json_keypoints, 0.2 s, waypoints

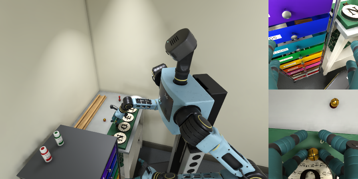R 391 -247 82, 47 -16 -87, -31 -95 1, 16, tips 19 -16 131, 19 16 131, -19 17 132, -19 -17 131. L 295 180 112, 63 -58 -52, -68 -74 -1, 112, tips 19 66 131, 19 -66 131, -19 -66 131, -19 66 131. Base. Camera 362 591 939, -12 -81 -57, -99 14 0
{"right": {"points": [334.9, -227.5, 186.1, 396.9, -229.6, 81.9, 386.0, -263.4, 82.1], "thumb": [18.6, -16.1, 130.9], "index": [18.6, 15.7, 130.8], "middle": [-18.6, 16.6, 131.6], "ring": [-18.6, -17.0, 131.2]}, "left": {"points": [219.3, 249.4, 174.6, 250.4, 131.8, 111.8, 339.7, 228.7, 112.9], "thumb": [18.6, 66.1, 131.0], "index": [18.6, -66.1, 131.0], "middle": [-18.6, -66.1, 131.0], "ring": [-18.6, 66.1, 131.0]}, "base": [0.0, 0.0, 0.000]}

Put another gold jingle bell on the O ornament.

{"right": {"points": [333.2, -225.0, 184.7, 394.9, -226.4, 80.2, 383.8, -260.7, 80.4], "thumb": [18.6, -16.2, 131.0], "index": [18.6, 16.0, 130.9], "middle": [-18.6, 10.9, 130.1], "ring": [-18.6, -11.5, 130.0]}, "left": {"points": [219.5, 249.1, 174.7, 250.6, 131.6, 111.7, 339.9, 228.4, 112.9]}, "base": [0.0, 0.1, 0.000]}
